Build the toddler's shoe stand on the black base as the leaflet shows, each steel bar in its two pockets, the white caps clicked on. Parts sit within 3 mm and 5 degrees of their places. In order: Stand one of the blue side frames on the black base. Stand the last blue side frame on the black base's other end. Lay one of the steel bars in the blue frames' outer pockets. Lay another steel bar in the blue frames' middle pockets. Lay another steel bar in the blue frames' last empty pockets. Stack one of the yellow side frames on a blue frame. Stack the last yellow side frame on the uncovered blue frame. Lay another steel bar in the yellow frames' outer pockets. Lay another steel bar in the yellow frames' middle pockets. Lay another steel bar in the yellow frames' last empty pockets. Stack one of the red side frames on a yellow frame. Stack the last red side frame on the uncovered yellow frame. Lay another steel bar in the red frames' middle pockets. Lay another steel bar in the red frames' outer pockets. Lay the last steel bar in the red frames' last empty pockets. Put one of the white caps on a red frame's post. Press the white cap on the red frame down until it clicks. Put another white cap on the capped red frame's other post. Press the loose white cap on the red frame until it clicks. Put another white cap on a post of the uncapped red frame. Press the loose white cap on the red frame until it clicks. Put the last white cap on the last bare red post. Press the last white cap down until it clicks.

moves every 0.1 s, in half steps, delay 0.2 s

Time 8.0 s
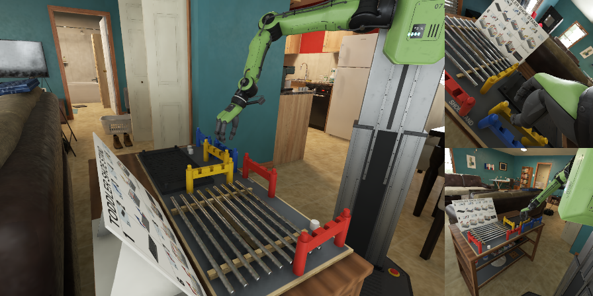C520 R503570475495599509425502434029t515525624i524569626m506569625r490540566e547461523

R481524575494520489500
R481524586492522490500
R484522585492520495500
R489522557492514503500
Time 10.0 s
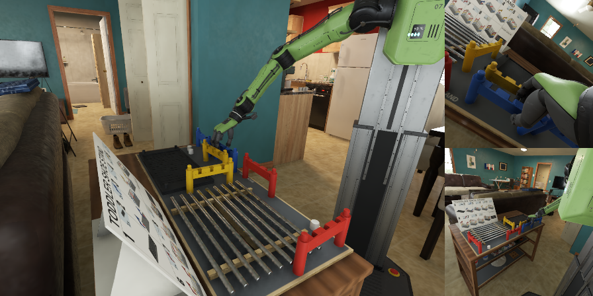C520 R498589497491599494414489450029t515525624i524569626m506569625r490540566e567490537

hold
Rt501513500i498494500m498493501
Rt501515499i498492499
Rt502517498i498491499m498493501
Rt502516496i499491498m499493500
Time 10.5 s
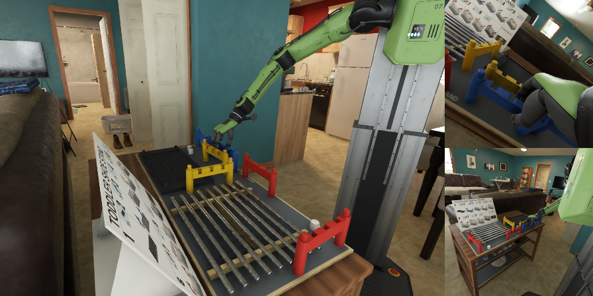C520 R498589498491599494414489450020t515531625i522566626m505566626r490540566e567491537

Rt502521494m499493500
Rt502524492m500493500
Rt502525491m500492499
Rt502525491m501491498
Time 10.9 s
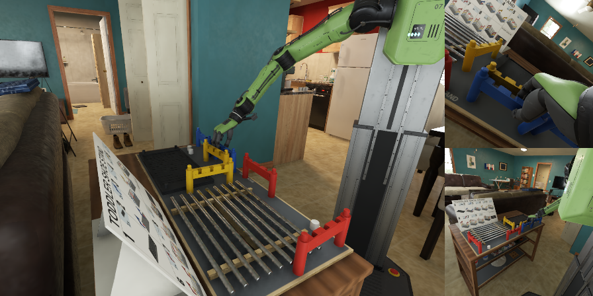C520 R498589497491599494414489450013t516536625i522564626m503564629r490540566e567491537

Rt501526490
Rt500526489i499488497
hold
hold
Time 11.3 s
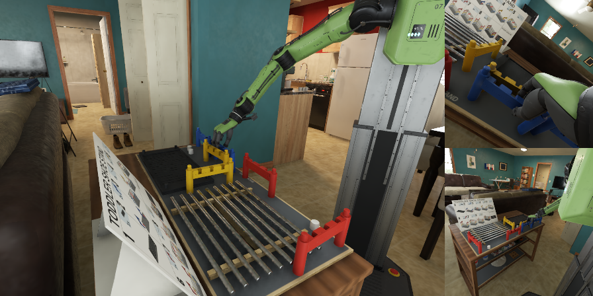C520 R498589497491599494414489450012t516539625i522567627m503566630r490540566e567491537

R500496500e502498499
R502484499e502484499
R502466499e500466500
R502450499e496450501
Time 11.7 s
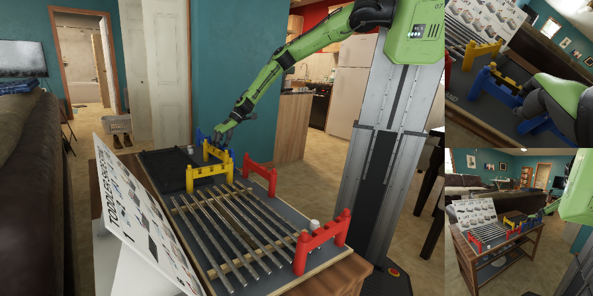C520 R498588498491599494414489450012t515540625i522568627m503566630r490540566e567491537

R502446499e498446501
R502454499e502456499
R503470501e504474499
hold
